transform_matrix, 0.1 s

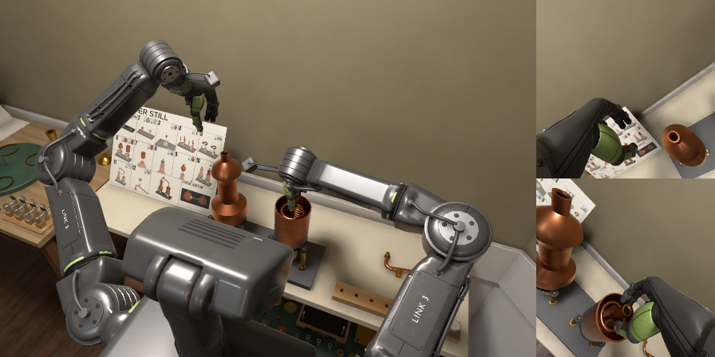R 483 33 257, 1 -1 -100, 98 22 0, 32, tips 15 24 125, 23 71 125, 6 70 125, -10 41 58, -22 41 53. L 513 287 403, 0 1 -100, -100 -1 0, 33, tips 15 -22 125, 24 -71 126, 7 -71 126, -10 -41 66, -22 -39 60. Base. Camera -141 -159 909, 69 29 -67, 39 -92 1
right matrix: -0.216 0.976 0.005 0.483 0.976 0.216 -0.011 0.033 -0.012 0.003 -1.000 0.257; gripper: 0.032; thumb: 0.015 0.024 0.125; index: 0.023 0.071 0.125; middle: 0.006 0.070 0.125; ring: -0.010 0.041 0.058; little: -0.022 0.041 0.053
left matrix: 0.010 -1.000 -0.003 0.513 -1.000 -0.010 0.006 0.287 -0.006 0.003 -1.000 0.403; gripper: 0.033; thumb: 0.015 -0.022 0.125; index: 0.024 -0.071 0.126; middle: 0.007 -0.071 0.126; ring: -0.010 -0.041 0.066; little: -0.022 -0.039 0.060
base: 0.000 0.000 0.000

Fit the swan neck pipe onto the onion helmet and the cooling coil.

right matrix: -0.216 0.976 0.006 0.483 0.976 0.216 -0.011 0.033 -0.012 0.003 -1.000 0.257; gripper: 0.034; thumb: 0.015 0.022 0.125; middle: 0.006 0.071 0.125; ring: -0.010 0.040 0.062; little: -0.021 0.040 0.058
